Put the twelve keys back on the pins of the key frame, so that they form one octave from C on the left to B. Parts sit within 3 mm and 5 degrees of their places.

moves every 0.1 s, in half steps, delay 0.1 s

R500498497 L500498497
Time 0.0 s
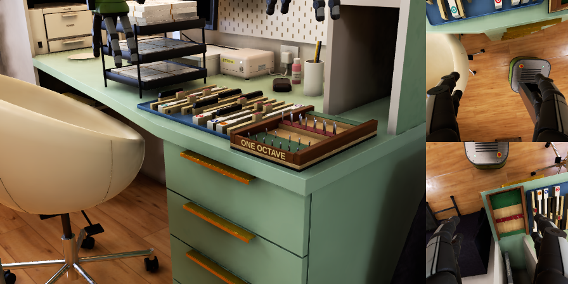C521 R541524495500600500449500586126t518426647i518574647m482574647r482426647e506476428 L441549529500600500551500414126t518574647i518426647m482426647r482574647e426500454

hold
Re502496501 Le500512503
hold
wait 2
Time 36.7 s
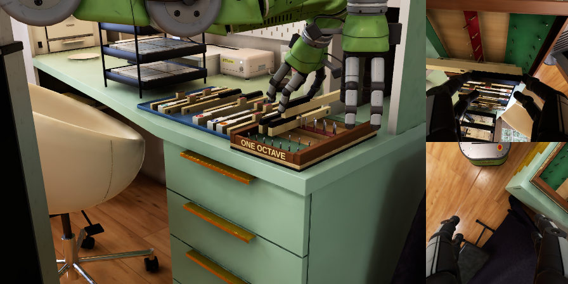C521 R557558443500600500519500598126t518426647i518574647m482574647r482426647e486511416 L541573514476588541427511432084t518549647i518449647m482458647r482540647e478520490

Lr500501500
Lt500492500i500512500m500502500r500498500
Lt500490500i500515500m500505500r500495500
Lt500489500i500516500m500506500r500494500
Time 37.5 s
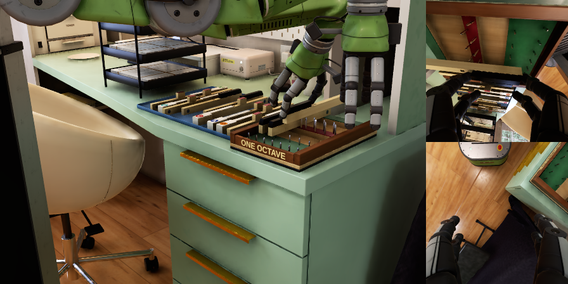C521 R557558443500600500519500598126t518426647i518574647m482574647r482426647e486511416 L541575513477589540427512433084t518549647i518449647m482462647r482538647e478521490

L497518497t500494500i500509500m500496500r500504500
L498518499
L498520499i500509500m500498500r500502500
L497520500t500492500i500511500m500501500r500499500
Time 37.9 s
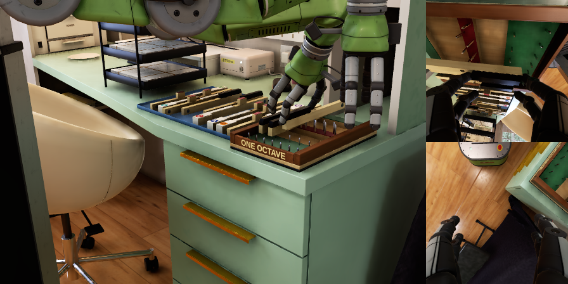C521 R557558443500600500519500598126t518426647i518574647m482574647r482426647e486511416 L541579513478589540427512433084t518549647i518449647m482457647r482542647e477523490

L497518497t500490500i500514500m500505500r500495500
L498514499t500489500i500516500m500506500r500494500
L498512499t500490500
L498508499t500492500i500513500m500499500r500500499
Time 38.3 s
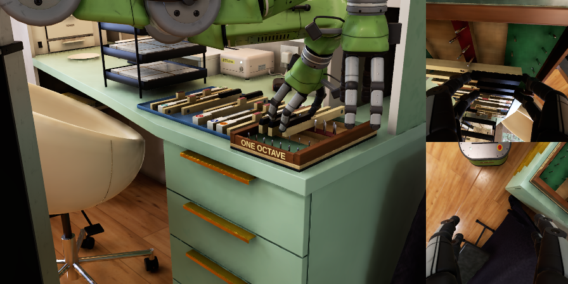C521 R557558443500600500519500598126t518426647i518574647m482574647r482426647e486511416 L541583513478589540427512433084t518549647i518449647m482460647r482539647e478524490

L497504497t500493500i500512500m500497500r500503500
L497502497i500510500m500496500r500504500
Lt500494500m500496500
Li500509500r500503500
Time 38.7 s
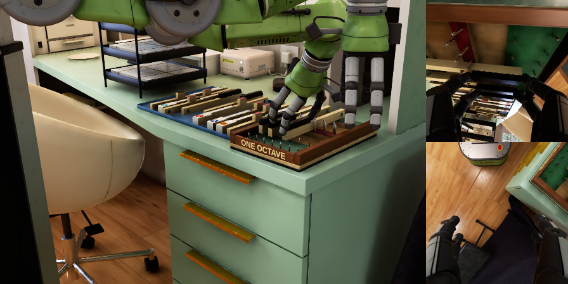C521 R557558443500600500519500598126t518426647i518574647m482574647r482426647e486511416 L541585513478589540427512433084t518549647i518449647m482459647r482540646e478525490

Lm500497500
Lt500495500i500508500m500499500r500501500
Lt500498500i500504500m500501500
Lt500501500i500499500m500501500r500499500
Lt500501500m500499500r500501500
Lt500502500i500498500m500498500r500502500
Lt500502500i500498500m500497500r500503500
Lt500504500i500496500m500495500r500505500
Lt500506500i500493500m500489500r500512500
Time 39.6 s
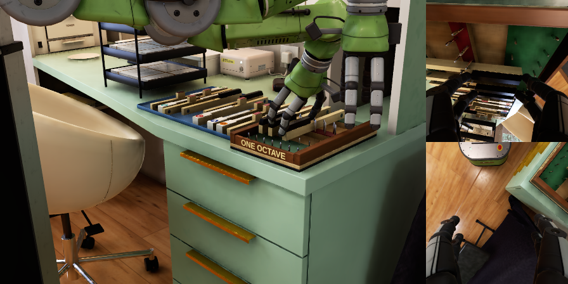C521 R557558443500600500519500598126t518426647i518574647m482574647r482426647e486511416 L541585513478589540427512433089t518552647i518446647m482455647r482543646e477525490

Lt500503500i500496500r500511500
Li500499500
Li500503500
hold
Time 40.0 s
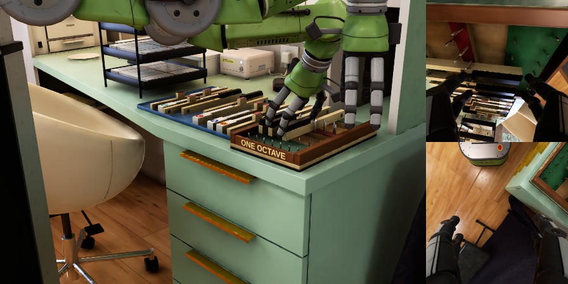C521 R557558443500600500519500598126t518426647i518574647m482574647r482426647e486511416 L541585513478589540427512433098t518556647i518441647m482445647r482554647e477525490

hold
L497492500
L497484500
L497472500
L496460502
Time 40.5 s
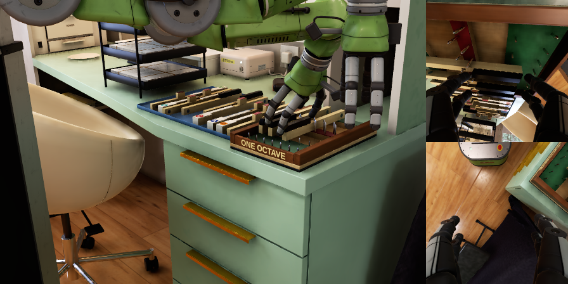C521 R557558443500600500519500598126t518426647i518574647m482574647r482426647e486511416 L541583514478589540427512433096t518556647i518444647m482445647r482555646e477525490

L488456527499500502500
L479460558497500503500
Re503498500 L470474584496500505500e490508525
L466488596498500506500
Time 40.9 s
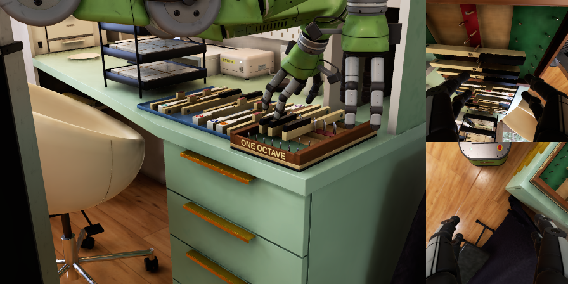C521 R557558443500600500519500598126t518426647i518574647m482574647r482426647e486511416 L539575519477589539426511433096t518556647i518444647m482445647r482555646e476522492

L463496599498500506500
L465496600496500505500
L463498599498500506500
L463498599498500506500
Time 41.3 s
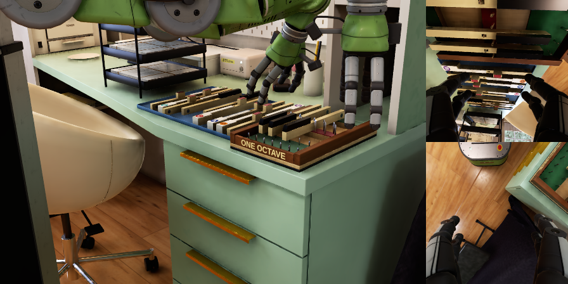C521 R557558443500600500519500598126t518426647i518574647m482574647r482426647e486511416 L532574540474589536426506433096t518556647i518444647m482445647r482555646e473525498

L463498602498500506500
L463498602496502505500
L465498600496502505500
L465498600496500505500
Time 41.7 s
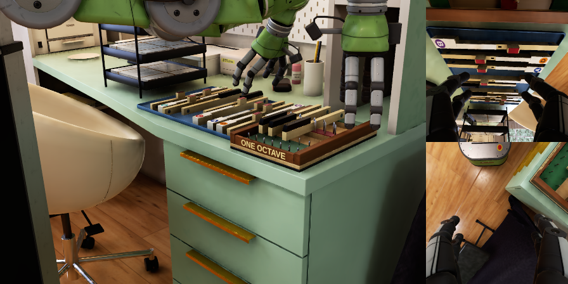C521 R557558443500600500519500598126t518426647i518574647m482574647r482426647e486511416 L524574562470589533426500433096t518556647i518444647m482445647r482555646e474525506

L465496600498500506500
L465496600498502506500
L465498600498502506500
L465498600496502505500
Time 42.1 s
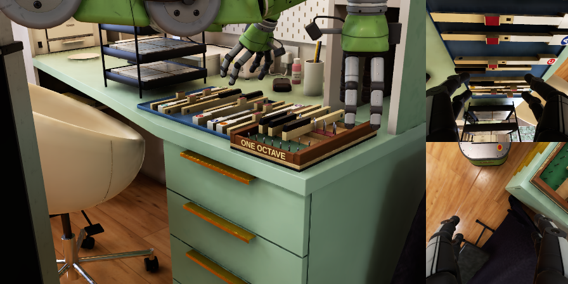C521 R557558443500600500519500598126t518426647i518574647m482574647r482426647e486511416 L517574583466589530426494433096t518556647i518444647m482445647r482555646e477524516

L466500596497502503500
L469506588499500504500
L474516569500500503500
L484524549499502502500
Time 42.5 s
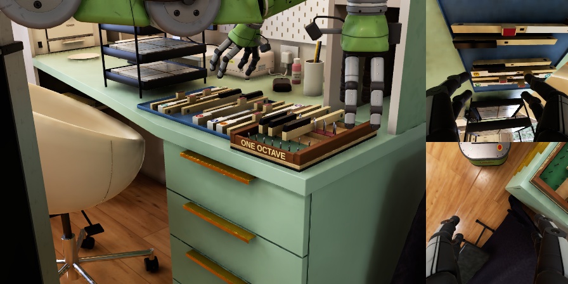C521 R557558443500600500519500598126t518426647i518574647m482574647r482426647e486511416 L509575604463589527426489433096t518556647i518444647m482445647r482555646e481520529

L491524524
L496518507
L498510499503500500500
hold
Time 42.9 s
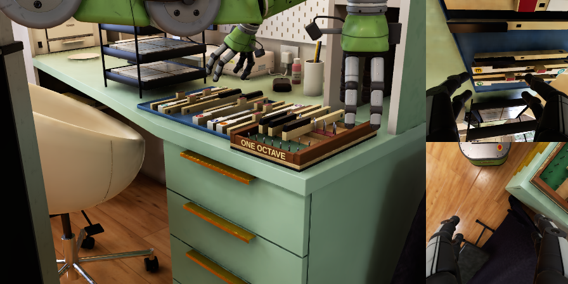C521 R557558443500600500519500598126t518426647i518574647m482574647r482426647e486511416 L507580611462589526426488434096t518556647i518444647m482445647r482555646e482519534

hold
hold
L498514499t500502500i500499500m500498500r500502500
L498530499
